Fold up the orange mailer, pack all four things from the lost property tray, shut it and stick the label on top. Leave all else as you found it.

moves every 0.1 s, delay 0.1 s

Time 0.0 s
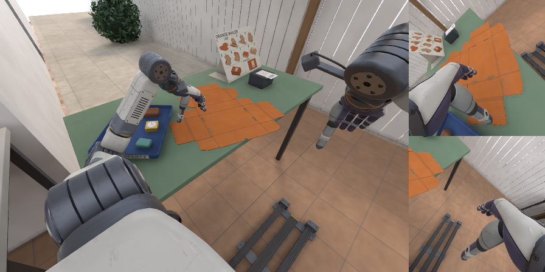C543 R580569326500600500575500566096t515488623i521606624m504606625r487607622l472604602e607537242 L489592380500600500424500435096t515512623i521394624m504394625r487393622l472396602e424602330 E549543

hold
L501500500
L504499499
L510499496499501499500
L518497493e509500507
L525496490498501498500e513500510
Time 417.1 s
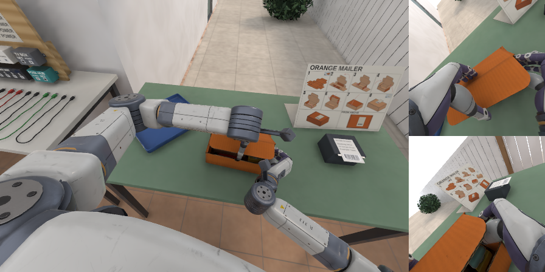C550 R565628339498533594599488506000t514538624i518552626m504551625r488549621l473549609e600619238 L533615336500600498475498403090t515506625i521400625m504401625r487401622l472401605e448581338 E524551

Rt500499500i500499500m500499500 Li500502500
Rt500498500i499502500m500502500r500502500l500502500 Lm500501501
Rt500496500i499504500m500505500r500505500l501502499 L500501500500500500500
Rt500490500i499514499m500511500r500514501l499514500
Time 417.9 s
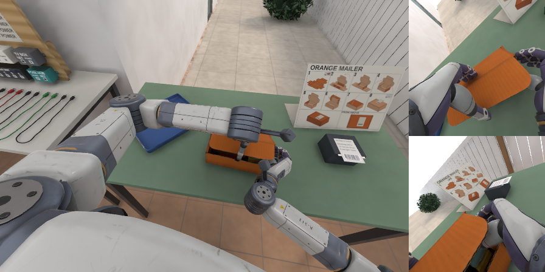C550 R564629339498533594599488506023t514528624i519567625m504564625r488564622l473564609e601619238 L533615336500600498475498403089t515506625i521401625m504401625r487401622l472401605e449581338 E524551

R500495481
R499492470i500498501e502506474
R499491466e502507470
R504490467e507502472
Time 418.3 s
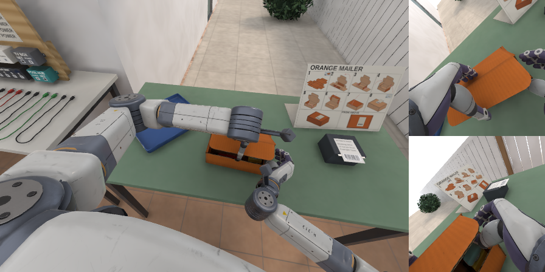C550 R564627333498534594599487506022t514528624i521565625m504565626r488565621l473567609e602620233 L533615336500600498475498403089t515506625i521401626m504401626r487401622l472401605e449581338 E524551

R515489471t501501500e518493475
R523488478500499500500e525485476
R528488485499496498500e530479478
R524490494496492496500m500499500e531475483 Li499501500m500501500
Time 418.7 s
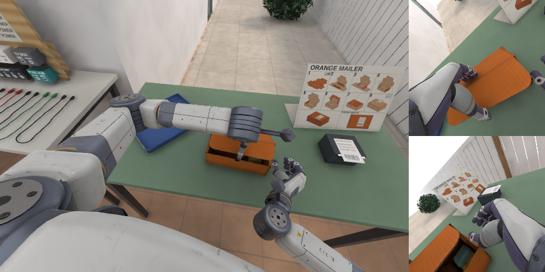C550 R570623321497534594599487507020t515529624i521564626m504565626r488565621l473567609e610616221 L533615336500600498475498403089t515506625i521401626m504401626r487401622l472401605e449581338 E524551

R516494505494488494500e528474491
R508496512493485492500l500499500e525474497
R505497515492483491500
R505497515492483491500t500501501i500499500r500499500 Li500501500
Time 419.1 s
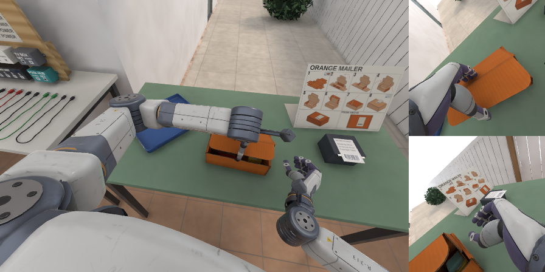C550 R575621323485542590595480525020t515529624i521564626m504564625r488565621l473567609e620606219 L533615336500600498475498403089t515506625i521401626m504401625r487401622l472401605e449581338 E524551

R505497515492483491500
R505498515492483491500t500501500m500499500
R505497515492483491500 Lm500500499
R505497515492483492500i500499500r500499500l500499500
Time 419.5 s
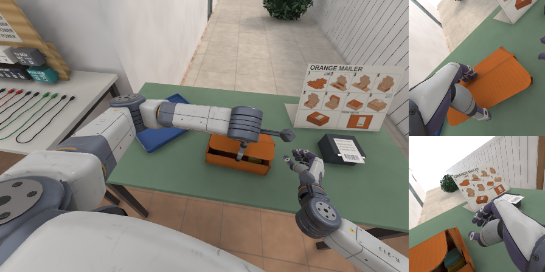C550 R576620329472553580584473548018t515530625i521563626m504563625r488564621l473566609e627597219 L533615336500600498475498403089t515506625i521401625m504401625r487401622l472401605e449581338 E524551

R504497515492483492500
R504497515491482491500t500501500e515470508
R505497515491482491500e513470511 Li501501500m500500501
R505496515492483491500i500499500m500499500l499499500e512470512
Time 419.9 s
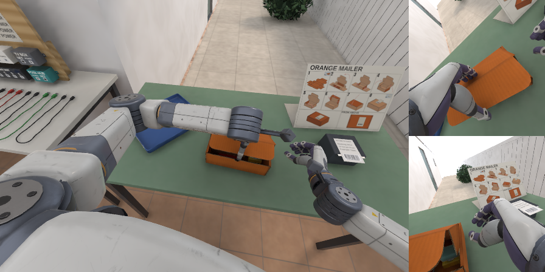C550 R577620334462565565567471568017t515531624i521563626m504563625r488563621l473565609e632586222 L533615336500600498475498403089t515506625i521401625m504401624r487401622l472401605e449581338 E524551

R504497515492483492500
R504496516492483491500t499501500r500499500l500499500
R504497516492483491500
R503497516492483491500t500501500m500499500l500499500 Lm500501500
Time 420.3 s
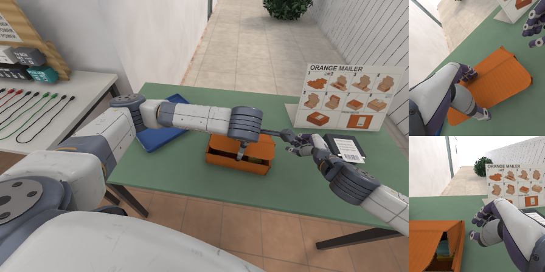C550 R579619339457576548546472584015t515532624i521562626m504562625r488563621l472564609e635575229 L533615336500600498475498403090t515506625i521401625m504401625r487401622l472401605e449581338 E524551

R503497516492483492500 Li500501501
R502497516492483492500i500499500r500499500
R503497515492483491500
R502498514492483491500t500501500l500499500e493446536 Li499501500
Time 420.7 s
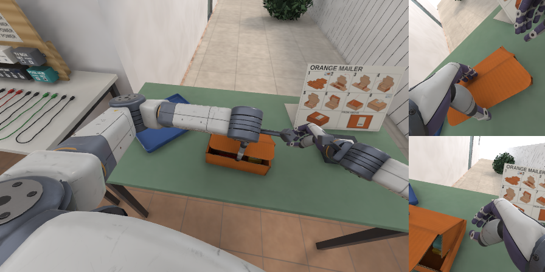C550 R580618345457585530523478595014t515532624i521561626m504561625r488562621l472564609e636560239 L533615336500600498475498403089t515506625i521401626m504401625r487401622l472401605e449581338 E524551

R502498513493485492500
R503498512494488493500i500499500m500499500e485450532 Lm500501500
R504498512494489493500e485465526 Li500501500
R504497513494488493500e488486521
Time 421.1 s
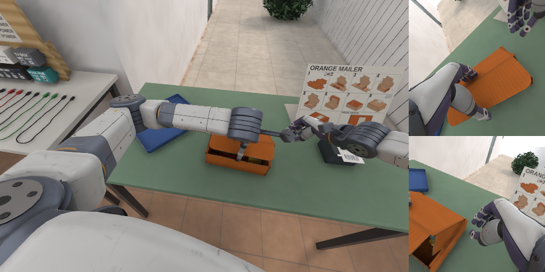C550 R581618349462591515502485599012t515533624i521560626m504561625r488561621l472563609e631542251 L533616336500600498475498403089t515506625i521401625m504401625r487401622l472401605e449581338 E524551

R502498513493487493500t500501500r500499500
R500498514493485493500
R498500516493483492500t500501500i500498500r500498500l500498500
R490503522495483493500t500506498i500496498m500498499
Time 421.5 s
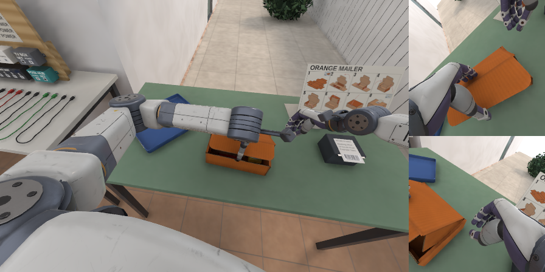C550 R582617354470595501484494599011t515534624i521560626m504560625r488560621l472563609e627546258 L533615336500600498475498403089t515506625i521401625m504401625r487401622l472401605e449581338 E524551

R481507527497483494500t500501500i500498500m500499500r500497500l500497500
R472511533499484496500t500506498i500496499m500498499
R466514537500484497500t500502501i500497501m500496501r500496500l500495500
R463516539501485498500i500496500r500496500l500495500e453524545
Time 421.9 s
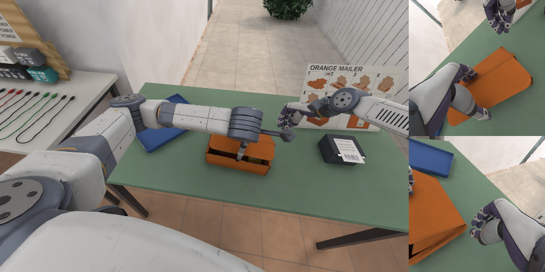C550 R575620364478597491462500592003t515539623i521555625m505558625r488557621l472559609e616555273 L533615336500600498475498403089t515506625i521401625m504401625r487401622l472401605e449581338 E524551

R463517537501486498500t500501501i500496500m499496500r500496500l500495500e448522542
R465519530502489498500t500504500m499494499r500496500l500497500
R467521522502492498500t500505498i500497499m500498499l500498500
R469524514t501515494i500491497m501496498 L500500499i501501500
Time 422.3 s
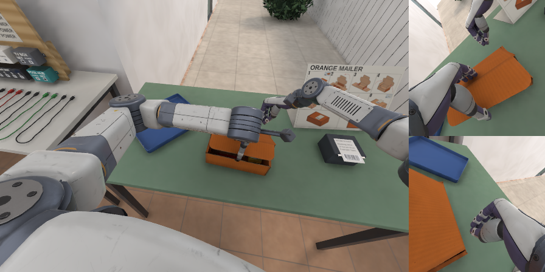C550 R561627377482598488446500584000t515540625i521552626m504552625r488552621l472554609e597564286 L533615336500600498475498403089t515506625i521401625m504401625r487401622l472401605e449581337 E524551

R471525509t503525488i499485494m501494497
R473525504t502516494i499490496m500496499
R476522501t501505499i499495498m500499500
R482518495t501499500i499498499m500501500 Lm500501501
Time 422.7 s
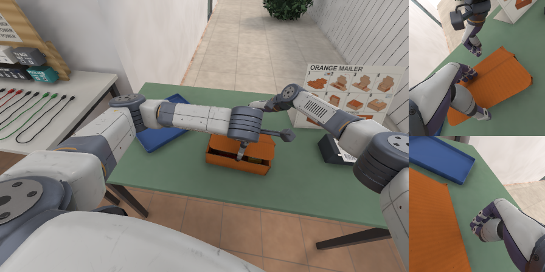C550 R550636380483598488444500583000t514545623i521552626m504551625r488551621l473553609e588570290 L533615336500600498475498403089t515506625i522401625m504401625r487401622l472401605e449581338 E524551

R489513491500500500500i500498499 Li499502501
R496508492
Rt500502499
hold
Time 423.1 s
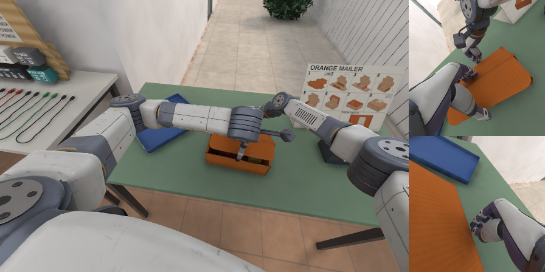C550 R546641378483598488444500583000t515542623i522552625m504551624r488551621l473553609e589571289 L533615336500600498475498403089t515506625i521401626m504401626r487401622l472401605e449581338 E524551

R499500500 Lm500502500
Li501500500m500500499l500499499
L499504502502500500500i500501500m500501500l499500500
L497509506506500499500i500500499r500501500l500497499
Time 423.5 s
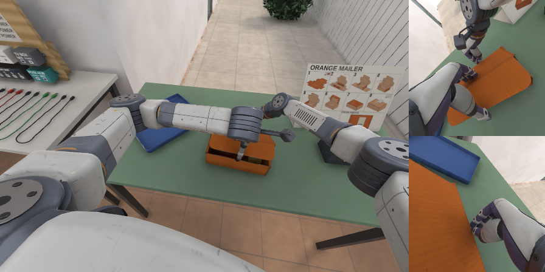C550 R545641378483598488444500583000t514542623i522552625m504552624r488551621l473553609e589571289 L533615336500600498475498403090t515506625i521401626m504401625r487401622l472400605e449581338 E524551

Ri499497499 L497511508510499497500t500496501i500501500m500501500r500505500l500505502
L498511507513499496500t500492502i500503501m500502500
L499509505514500496500t499489502
L500508504514500497500m500501500
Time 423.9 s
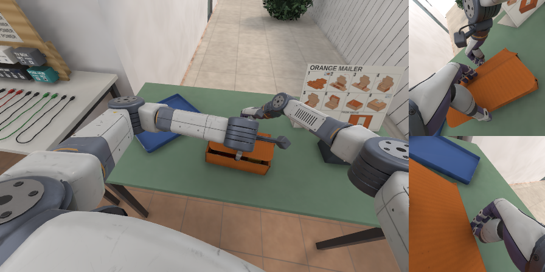C550 R546641378483598488445500583000t514543623i521552625m504552624r488551621l473553609e589571289 L533618339504599512476513404090t515507624i521402626m504402625r487405621l473407608e447583337 E524551

Rt501502500m500499500 L500507504512500497500r500501500
L501506505511499497500m500501500r500502500
L501505506510499497500e500501500
L501504506509500498500t500491501i500504500m500502500r500503500
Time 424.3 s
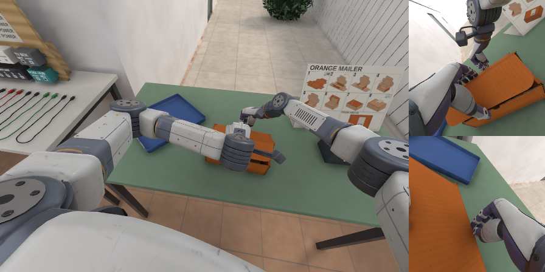C550 R546641378483598488444500583000t514543623i521552625m504551625r488551621l473553609e589571289 L533620340507596528477529407086t515504625i521403626m504402625r487406621l473409608e447585336 E524551

L501504507508500498500t500489501m500502500
L501504506508500498500t500488501i500504500m500503500l499497499
L500504506509499497500t500487501i500506501m500504500r500504501l499498499
L500503506510500497500t500487501i500507501m500504500l499499500
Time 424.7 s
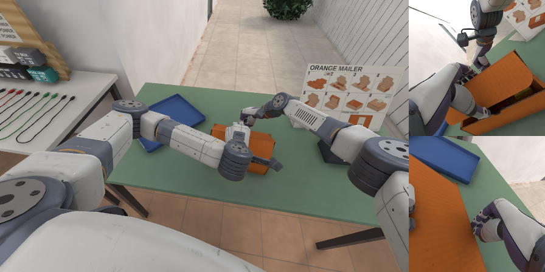C550 R546641378483598488444500583000t514543623i521552626m504551625r488551621l473553609e589571289 L533621341510592539477540411080t515500625i521405626m504404625r487407621l473407608e447586336 E524551

L501503506510500497500t500486500i500507500m500504500r500504501
L501504506510500498500t500485500i500507500m500504500r500504500l500499500
L500504505508499498500t500485500i500508500m500505500l500501500
Lt500484499i500510500m500507500r500505500l500503501
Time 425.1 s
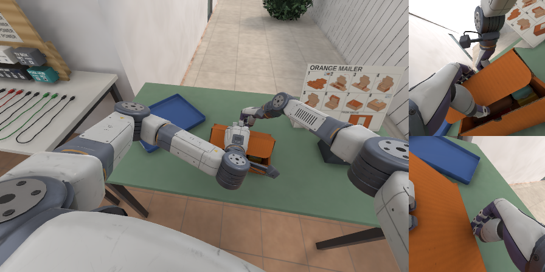C550 R546641378483598488444500583000t514543623i521552626m504551625r488551621l473553609e589571289 L534621343513585551479553418072t515495625i521408626m504408625r487409622l472408608e448587335 E524551

L500502503t500483499i499511500m500507500r500506500l500502501
L500502502500500500500t500481499i499512500m500508500l500499500
Lt500479498i499513500r500506500
Lt500479498
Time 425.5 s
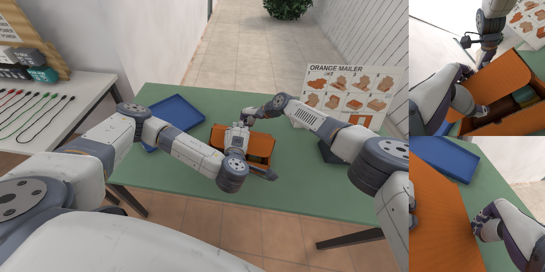C550 R545641378483598488444500583000t514543623i521552626m504551625r488551621l473553609e589571289 L534622344514583554480555419069t515494625i521410625m504409625r487410621l473411609e448587335 E524551

Lt500478498i500514500m500508499r501507500l499500500
R500501500
R499501498500501500500e504495499 L499501501497500501500t500476498i500515500m500509500l500501500
R499501497500502500500 L498500500496500501500
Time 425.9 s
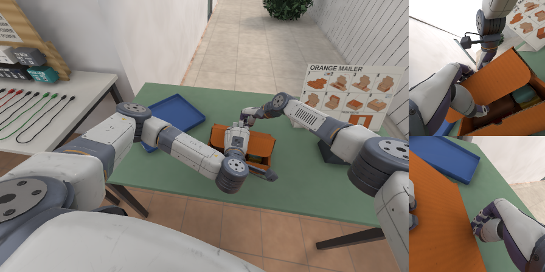C550 R545641378483598488444500583000t514543623i521552626m504551625r488551621l473553609e589571289 L534621344514583554479556420068t515493624i521410625m504410625r488411621l473411609e448587335 E524551

Rt502502500i500496499 L498500499t500474497i499517499r500508500
L499500499496500500500t500476498i499514500r500507500l499499500
L499501499496500500500t499481499i500511500m500507499r500506500e499496502
L498500498495500501500t499490500i500506501m500504500r500503500l500499500e498496502
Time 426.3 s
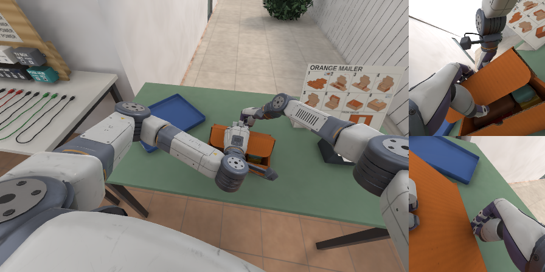C550 R545641377482598488446500584000t514543624i522552626m504552625r488551621l473553609e590569289 L534621343514584552478553418068t515493624i521410625m504410625r487411621l473411609e447586336 E524551

Rt502503499 Lt500499500i500501500m500501500r500501500l501501500
Rt501502499 L498499498495500501500t500502500i500499500m500499500r500499500l501499500
L498498497493500501500t500503500i500498500m500497500r500497500l500496499
L498496496490500502500t500501500i500499500m500499500r500498500l500497499
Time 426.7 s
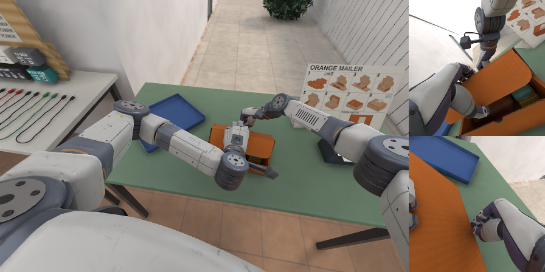C550 R545641377482598488446500584000t514543624i522552626m504552625r488551621l473553609e590569289 L533620342513588547477548415076t515497624i521406625m504406625r487407621l473409609e447586336 E524551

R500501500 L498494494486500504500t500503500i500498500m500498500r500497500l499497499
Ri500497499 L498492493483500505500t500505500i500497500m500497500r500496500l499496498
L498491492481500505500t500505500m500497500l499496498e498491504
L498491493480500505500t500504500i499499500l499496498
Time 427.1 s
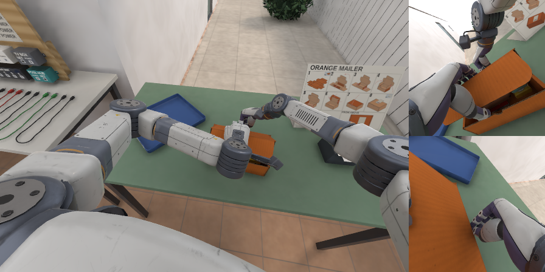C550 R545641377482598488446500584000t514542624i522552626m504551625r488551621l473553609e590570289 L532618339508596527475528407087t515503624i521401625m504400625r487402621l473407608e446584336 E524551

Ri499497499 L498491494480500505500t500501500i499501501
L499491496481500505500t500493501i500504501r500505500l499499500
L500491499484500505500t500489501i500507501m500503500
L501492501487500504500i500508501r500502501
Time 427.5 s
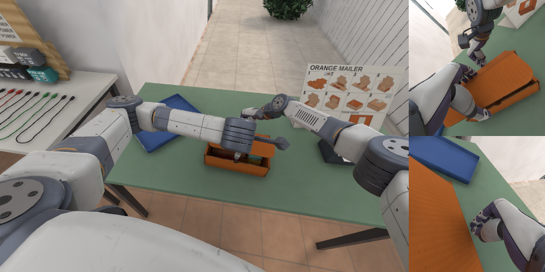C550 R545641377482598488446500584000t514542624i521552626m504551625r488551621l473553609e590570289 L531615336502600506474506404089t515503624i521400625m504399625r487404621l472407608e446582337 E524551

L501494502489500503500m500505500r500503501
L501497503493500502500t499494501
L501500504r500501500
L501502505500500500500
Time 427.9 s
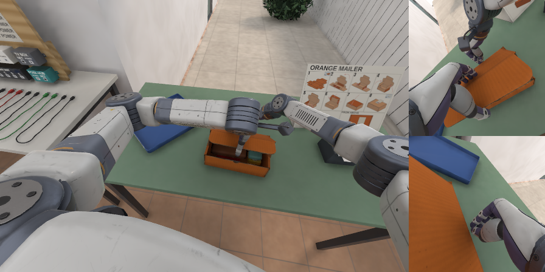C550 R545641377482598488446500584000t514542624i521552626m504551625r488551621l473553609e590570289 L532613337499600494474494404086t515502624i521401625m504401625r487405622l472406608e447580338 E524551

L501503505502500499500
L501504505t500492501m500501501
hold
hold
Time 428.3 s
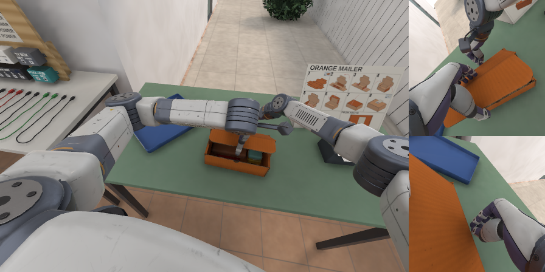C550 R545641377482598489446500584000t514542624i521552626m504551625r488551621l473553609e590570289 L532613338500600496474496404086t515502624i521402625m504401625r487405622l472406608e447580338 E524551

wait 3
R501501502
hold
hold
R500501501
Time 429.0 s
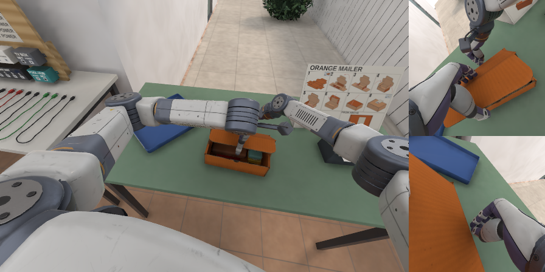C550 R545641377482598489446500584000t514542624i521552626m504551625r488551621l473553609e590570289 L532613338500600497474497404085t515502624i521402625m504401625r487405622l472406608e447580338 E524551

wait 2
L500503501
L500503500
hold
L499503499
L499503498499499501500t501493501i501506501m500503500r500501500
Lt501495501i501504501m500502500
L499503498t500499500i500502500m500501500r500501500
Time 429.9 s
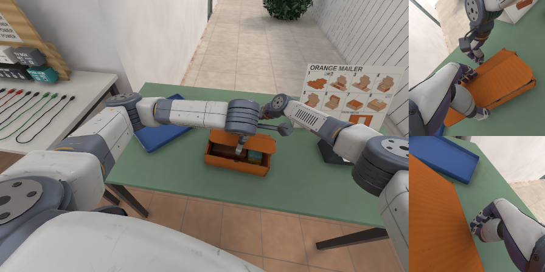C550 R545641377482598488446500584000t514542624i521552626m504551625r488551621l473553609e590570289 L532613337499600497475497403085t515501624i521401625m504400625r487404621l472406608e447580338 E524551

L499503498t500502500i499499500m500499500r500499500l500499500
L499503498t500504500i499498500m500497500r500497500l500497499
L499502498500499500500t500501500i500501500m500500501r500499500l500499500
L499501498t500501500i500499500m500499500r500498500l500498499
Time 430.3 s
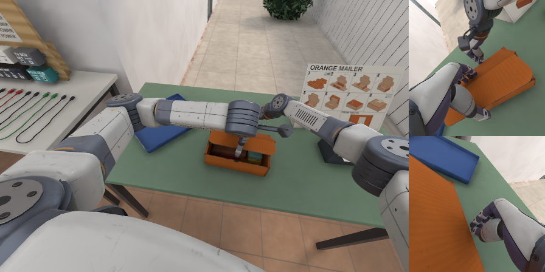C550 R545641377482598488446500584000t514542624i521552626m504551625r488551621l473553609e590570289 L531614337499600497475497403091t514504624i521399624m504398625r487402621l472404607e447581338 E524551

L499501498t500507499i500498500m500496500r500496500l500493496
L499501498m500495500r500492500l500493497
L499501498499499500500r500494500l499494497
L499500498495499501500l499495497
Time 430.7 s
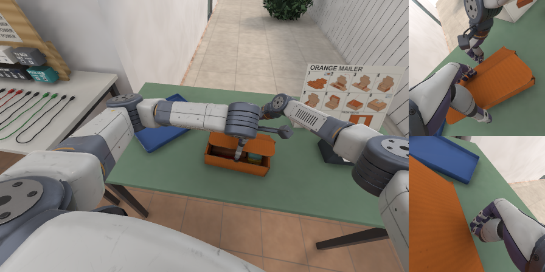C550 R545641377482598488446500584000t514542624i521552626m504551625r488551621l473553609e590570289 L531614336499600497476496403096t514511623i521395624m504393625r487395621l472399604e447581338 E524551

L499499498491500502500t501500500i499500500e500496501
L499499498489500503500i500501500m499501500l500498499
L499499498489500503500i500502501m499502500l500501501e500491503
L499499498492500502500i500505501l500501501
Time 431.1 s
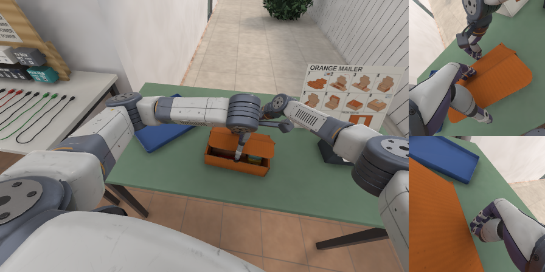C550 R545641377482598488446500584000t514542624i521552626m504551625r488551621l473553609e590570289 L531614335496599484476484404096t515511623i521394624m504392625r487394621l472396603e447580338 E524551

L500499499i499506502m500503500
Li499506502m500503501
Li500507502
Li500508502
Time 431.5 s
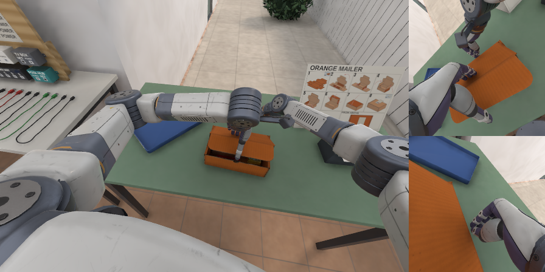C550 R545641377482598488446500584000t514542624i521552626m504551625r488551621l473553609e590570289 L531613334496598481476481405096t515511623i521398625m504394625r487394621l472397603e447579338 E524551

R500500499 L500501500t500498501i500510502m500502500r500503500l500501501
R499500496 L500501502498500500500i500509502
R499500494 L500500503497500501500t500495501i500503501m500504500r500505500l500503502
R498500493 L501500504497500501500i501497500m500504500l500502501
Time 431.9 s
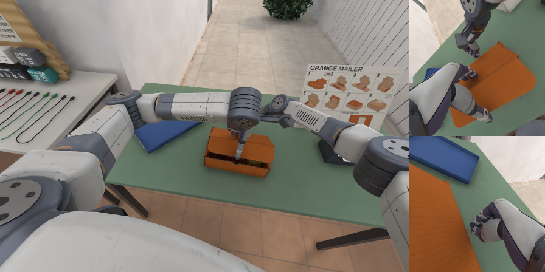C550 R545642376482598488446500584000t514542624i521552626m504551625r488551621l473553609e591570288 L531613335496598479476479405092t515508624i521405627m504397626r487398621l472399604e447579338 E524551

R499500495i500498499 L501500504498500501500t500495500i500499499m500504500r500505500l500503501
L501500504498500501500m500504500l500502501
L501500504497500501500t500496500i500501499m500504500r500505500l500502501
L501500503i500502499m500504500r500503500
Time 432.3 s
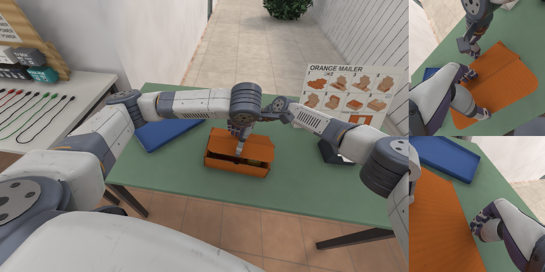C550 R545642375482598489446500584000t514542624i522552626m504551625r488551621l473553609e593569288 L531613336494597476477476406084t515503624i521404626m504402626r487404621l473404607e448578339 E524551

L501500503497500500500t500495500i500503500m500505500r500504500l500503501
L501500503497500500500i500504500m500505500r500503500
L500502503501500500500t500497500i500502500m500501500
L500505502508500498500t500488501i500507501m500503500
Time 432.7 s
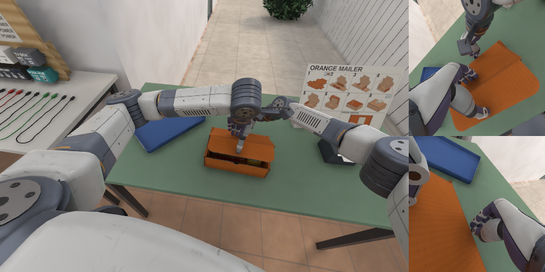C550 R545642375482598488446500584000t514542624i522552626m504551625r488551621l473553609e593569288 L531613337494596474477473407075t516498624i521408626m504407625r487408621l473407608e448578339 E524551

L500508500513500497500t500480500i500511501m500506500
Ri499497499 L500509500516499496500t500503500i500500499m500502500
L500510500516500496500t500511499i500496499
L500511502516500496500t500514499i500494499e497503499
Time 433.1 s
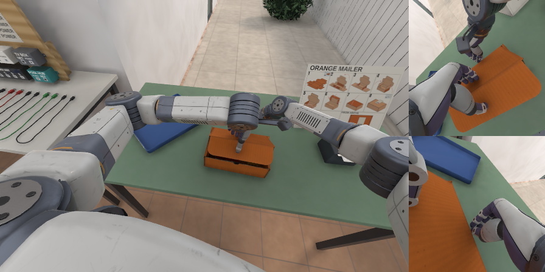C550 R545641375482598488446500584000t514542624i521552626m504551625r488551621l473553609e593569288 L532616338498600493476492403069t515494625i521410625m504409625r487408621l473407608e446580338 E524551

Ri500497499 L501512504515500496500t500508499i500498500
L502513506513500497500t499504499
L502510506509500498500
L501507504505500499500t500498500
